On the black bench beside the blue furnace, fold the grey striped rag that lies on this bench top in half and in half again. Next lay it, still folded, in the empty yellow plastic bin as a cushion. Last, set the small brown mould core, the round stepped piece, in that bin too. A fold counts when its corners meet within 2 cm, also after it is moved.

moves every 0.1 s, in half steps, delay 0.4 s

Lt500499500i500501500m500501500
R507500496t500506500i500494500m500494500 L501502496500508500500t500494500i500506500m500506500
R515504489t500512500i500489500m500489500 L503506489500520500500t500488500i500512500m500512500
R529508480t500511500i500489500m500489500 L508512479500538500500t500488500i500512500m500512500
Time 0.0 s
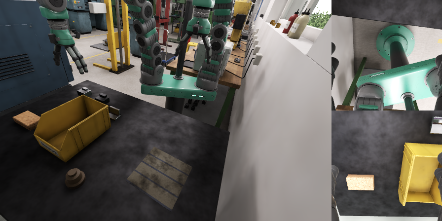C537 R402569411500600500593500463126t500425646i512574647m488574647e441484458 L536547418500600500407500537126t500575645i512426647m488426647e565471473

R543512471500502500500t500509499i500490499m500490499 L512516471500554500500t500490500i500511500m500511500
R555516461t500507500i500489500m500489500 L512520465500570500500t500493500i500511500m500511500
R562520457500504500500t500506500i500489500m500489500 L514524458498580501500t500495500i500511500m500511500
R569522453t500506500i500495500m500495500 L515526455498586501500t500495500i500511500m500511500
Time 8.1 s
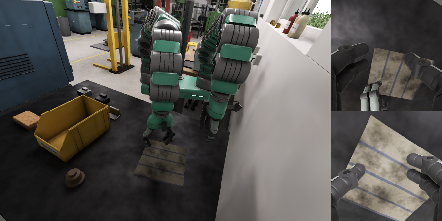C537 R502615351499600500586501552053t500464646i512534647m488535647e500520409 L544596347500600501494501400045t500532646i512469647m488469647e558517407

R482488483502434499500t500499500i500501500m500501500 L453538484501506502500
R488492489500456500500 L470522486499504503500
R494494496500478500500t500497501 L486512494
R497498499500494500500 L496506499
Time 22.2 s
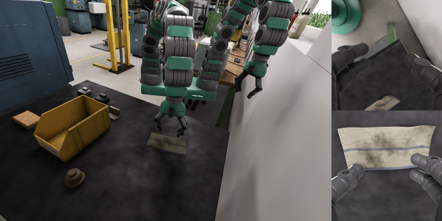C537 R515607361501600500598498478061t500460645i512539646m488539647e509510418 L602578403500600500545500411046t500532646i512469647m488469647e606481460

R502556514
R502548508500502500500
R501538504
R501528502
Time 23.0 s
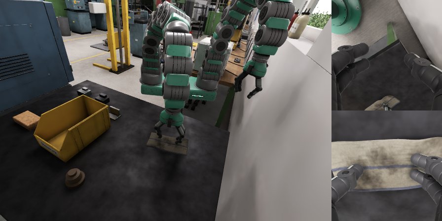C537 R516622363502600500597499476061t500460645i512539646m488539647e511518416 L602578403500600500545500411046t500532646i512469647m488469647e606481460

hold
hold
hold
R500502500
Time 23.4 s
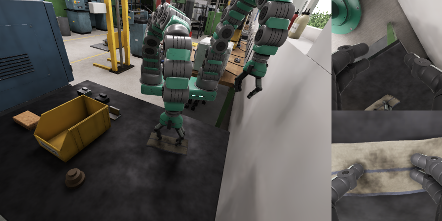C537 R516623364502600500597499476061t500460645i512539646m488539647e511518416 L602578403500600500545500411046t500532646i512469647m488469647e606481460

R500504500
R500504500
hold
R500504500
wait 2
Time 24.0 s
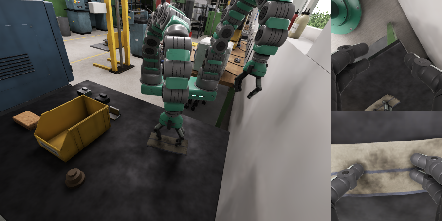C537 R516624364501600500597499476061t500460645i512539646m488539647e512518416 L602578403500600500545500411046t500532646i512469647m488469647e606481460

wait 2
R500506500t500503500i500497500m500497500
Rt500505500i500495500m500495500
R500504500
Rt500505500i500495500m500495500
Rt500505500i500495500m500495500
Rt500505500i500495500m500495500
R501506502t500505500i500495500m500495500
Rt500505500i500495500m500495500
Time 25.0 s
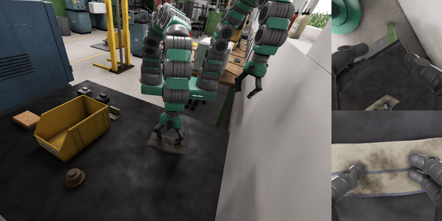C537 R516624363501600500597499476055t500463645i512535646m488535646e512518416 L602578403500600500545500411046t500532646i512469647m488469647e606481460

Rm500495500
R500504500t500505500i500495500m500495500
Rm500495500
R500506500t500505500i500496500m500495500
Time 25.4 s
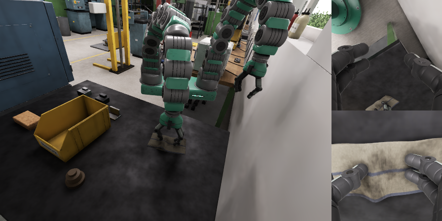C537 R516624364501600500597499476046t500467645i512530646m488531646e512518416 L602578403500600500545500411046t500532646i512469647m488469647e606481460

Rt500505500i500496500m500495500
Rt500500501i500495500m500495500
Rt500499500m500495500
Ri500495500m500494500
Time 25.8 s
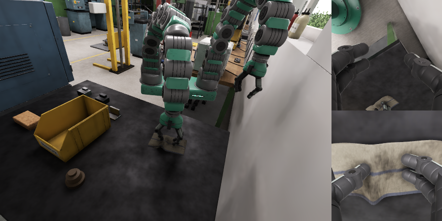C537 R516624363501600500597499476039t500470645i512526646m488527647e512518416 L602578403500600500545500411046t500532646i512469647m488469647e606481460

Ri500495500m500494500
R499504503
Ri500495500m500494499
R500506500i500495500m500493499
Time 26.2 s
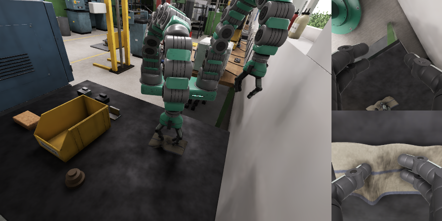C537 R516624363501600500597499476035t500470646i512521646m488525647e512518416 L602578403500600500545500411046t500532646i512469647m488469647e606481460

R500506500
Ri500495500
Ri500495500m500494500
Ri500495500
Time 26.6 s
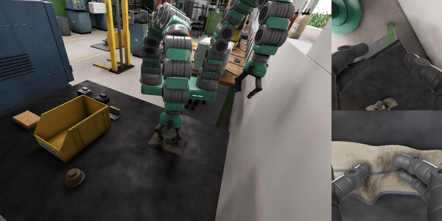C537 R516624364502600500597498476032t500469645i512516646m488522647e512518416 L602578403500600500545500411046t500532646i512469647m488469647e606481460

Ri500495500m500494500
Ri500495500m500493499
Ri500495500m500498499
Ri500494500
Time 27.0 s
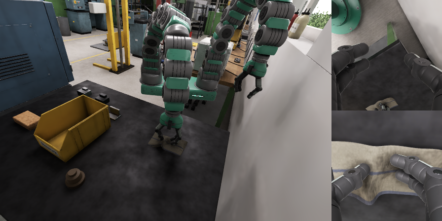C537 R516624363501600500597499476029t500469645i512511647m488518647e512518416 L602578403500600500545500411046t500532646i512469647m488469647e606481460

Ri500494500
Ri500499500m500498500
Rt500506499i500497498m500495499
Rt500511498i500495497m500492498
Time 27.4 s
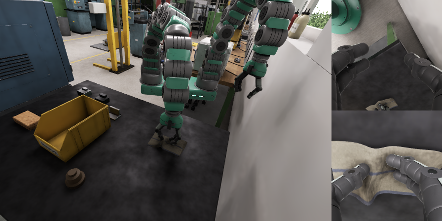C537 R516624363502600499597498476025t500469646i512506647m488516647e512518416 L602578403500600500545500411046t500532646i512469647m488469647e606481460

Rt500512497i500493496m500491497
Rt500510497i500494497m500492497
Rt500507498i500495498m500494498
Rt500505499m500495499
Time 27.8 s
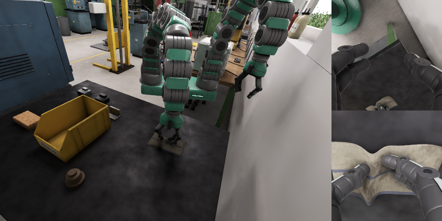C537 R516624363501600500597499476020t500471645i512502646m488514646e512518416 L602578403500600500545500411046t500532646i512469647m488469647e606481460

Ri500496499
Ri500495499
Rt500505499m500495499
Ri500496499m500496499
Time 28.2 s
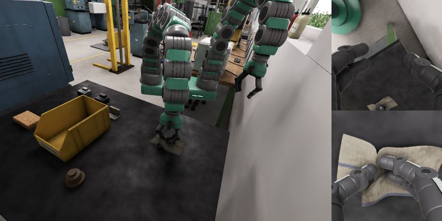C537 R516624364501600500597499476005t500480643i512497644m488507645e512518416 L602578403500600500545500411046t500532646i512469647m488469647e606481460

Rt500499501i500508502m500505501
Rt500489502i500527503m500520502
Rt500484502i500532502m500526502
Rt500483502i500536501m500528501
Rt500486501i500530499m500523500
Rt500491500i500524498m500518499
Rt500492500i500517498m500512499
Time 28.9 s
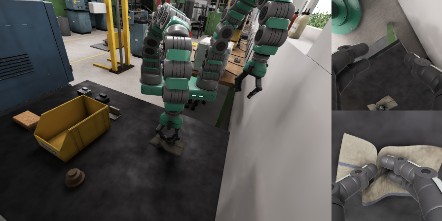C537 R516624363501600500597499476019t500476644i512508646m488515646e512518416 L602578403500600500545500411046t500532646i512469647m488469647e606481460

Ri500504499
Rt500504500i500495501m500497500
Rt500510499i500488501m500490500
Rt500514498i500487500m500486500
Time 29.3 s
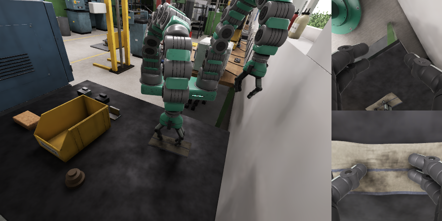C537 R516624363501600500597499476062t500462645i512542646m488540646e512518416 L602578403500600500545500411046t500532646i512469647m488469647e606481460

hold
Rt500508499i500492500m500491500
Rt500504500
Rt500501501i500498501m500497501
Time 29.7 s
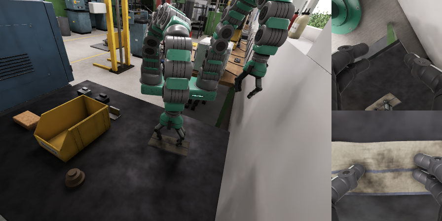C537 R516624364501600500597499476056t500466645i512539646m488538646e512518416 L602578403500600500545500411046t500532646i512469647m488469647e606481460

R500500500
R500494500t500499501
R497486499
R497472497m500499500
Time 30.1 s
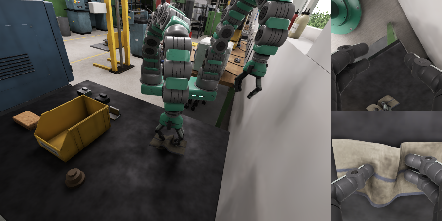C537 R516624363502600500597498476037t500475644i512530646m488529645e512518416 L602578403500600500545500411046t500532646i512469647m488469647e606481460

R498462494t500492501i500503500m500504500
R500464494t500488501i500506500m500508500
R501480496m500507500
hold
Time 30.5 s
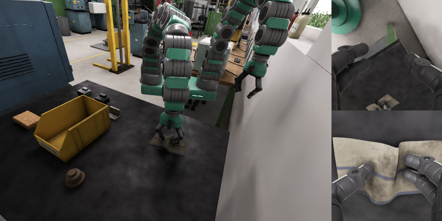C537 R516622363502600500597499476038t500474645i512530646m488528646e511516416 L602578403500600500545500411046t500532646i512469647m488469647e606481460

Rt500498500
hold
R499506498500504500500
R497512497500508500500
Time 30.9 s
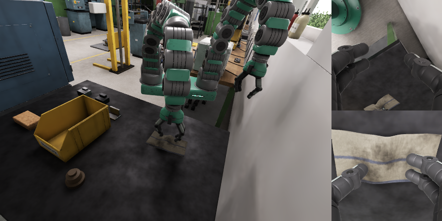C537 R515616362501600500597499476054t500464646i512535646m488535646e510514417 L602578403500600500545500411046t500532646i512469647m488469647e606481460

R496522495500510500500
R496530495500508500500
R497530499
R500522500
hold
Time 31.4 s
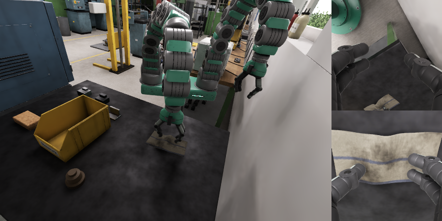C537 R515618362501600500596499472055t500463646i512535646m488535646e510516416 L602578403500600500545500411046t500532646i512469647m488469647e606481460

hold
hold
hold
R500502500
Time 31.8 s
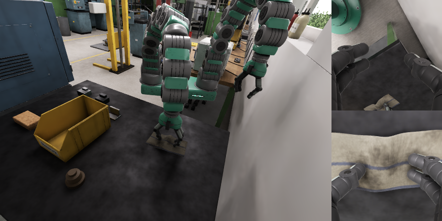C537 R515623362501600500595499470055t500463646i512535646m488535646e510519414 L602578403500600500545500411046t500532646i512469647m488469647e606481460

hold
R500504500
hold
hold
hold
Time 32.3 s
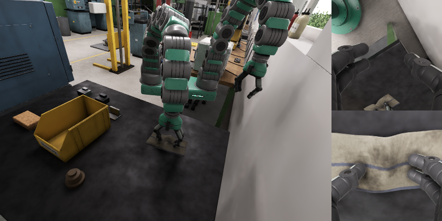C537 R515624361501600500595499470055t500463646i512535646m488535646e510519414 L602578403500600500545500411046t500532646i512469647m488469647e606481460

hold
R500504500m500501500
hold
Rm500501501
hold
Rm500501501
Rt500501500i500499500m500500501
Rt500505500i500496500m500495500
hold
Rt500505500i500495501m500495500
Rt500505500i500496500m500495500
Rt500505500i500495500m500495500
Rt500505500i500495500m500495500
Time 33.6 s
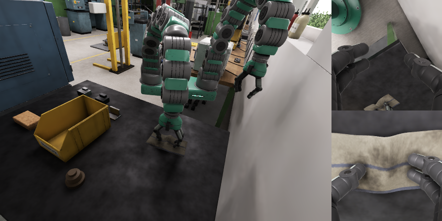C537 R515624361501600500595499470052t500465645i512534646m488534647e510519414 L602578403500600500545500411046t500532646i512469647m488469647e606481460

Rt500505500i500495500m500495500
Rt500505500i500495500m500495500
Rt500505500i500495500m500495500
Rt500505500i500495500m500495500
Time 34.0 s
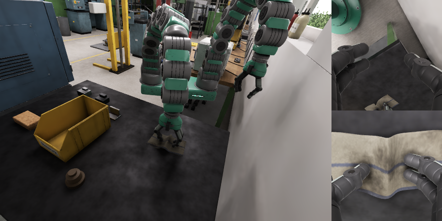C537 R515624361501600500595499470042t500470645i512529646m488529647e510519414 L602578403500600500545500411046t500532646i512469647m488469647e606481460

Rt500505500i500495500m500495500
Rt500505500i500495500m500495500
Rt500504500i500495500m500495500
Rt500504500i500495500m500495500
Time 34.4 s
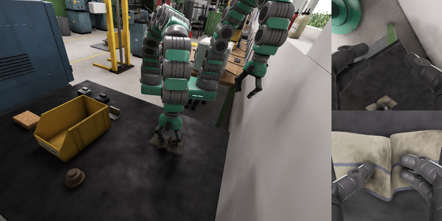C537 R515624361501600500595499470031t500476645i512523647m488524647e510519414 L602578403500600500545500411046t500532646i512469647m488469647e606481460

Rt500504500i500495500m500496500
Rt500504500i500495500m500496500
Rt500504500i500495500m500496500
Rt500504500i500495500m500496500
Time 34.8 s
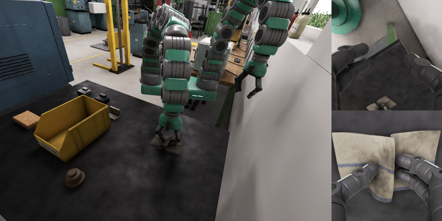C537 R515624361501600500595499470020t500481645i512518647m488518646e510519414 L602578403500600500545500411046t500532646i512469647m488469647e606481460

Rt500504500i500494500m500495500
Rt500501500i500494499m500495500
R500504500i500493499m500495500
Rt500500499i500493499m500494499
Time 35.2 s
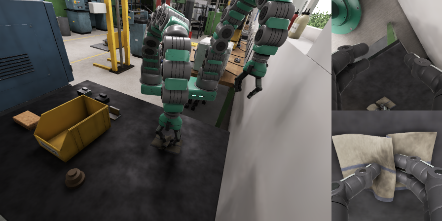C537 R515624361501600500595499470013t500484645i512513647m488515647e510519414 L602578403500600500545500411046t500532646i512469647m488469647e606481460

Ri500494499m500494499
R498504501i500493499m500494499
Rt500501500i500493499m500494500
Rt500501500i500493499m500494500
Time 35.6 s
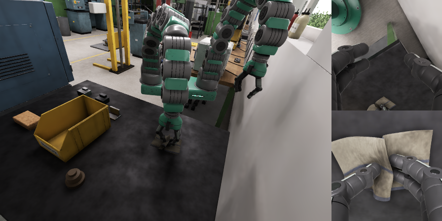C537 R515623361501600500595499470010t500484646i512509647m488511647e510519414 L602578403500600500545500411046t500532646i512469647m488469647e606481460

Rm500494499
Ri500498499
R500504500t500507498i500495498m500495498
Rt500511496i500492496m500493496
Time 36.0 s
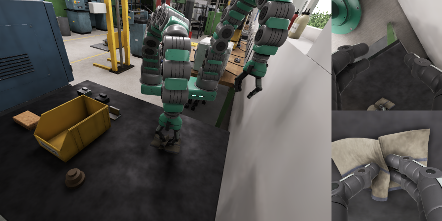C537 R515623361501600500595499470008t500481646i512505648m488508647e510519414 L602578403500600500545500411046t500532646i512469647m488469647e606481460

Rt500513495i500490495m500491495
Rm500491496
hold
R500504500
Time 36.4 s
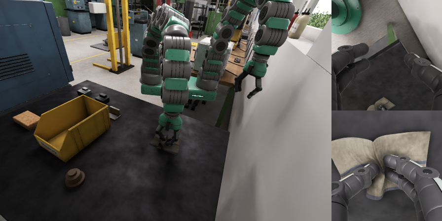C537 R515624361501600500595499470003t500483646i512502647m488504647e510519414 L602578403500600500545500411046t500532646i512469647m488469647e606481460

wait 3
R496492501
R492482502
R487472504
R482466508
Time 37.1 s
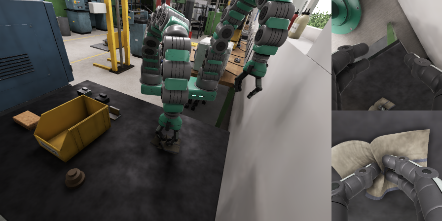C537 R515624361501600500595499470002t500483645i512501646m488504646e510519414 L602578403500600500545500411046t500532646i512469647m488469647e606481460

R476462510
R470462510
R466466511
R463470514
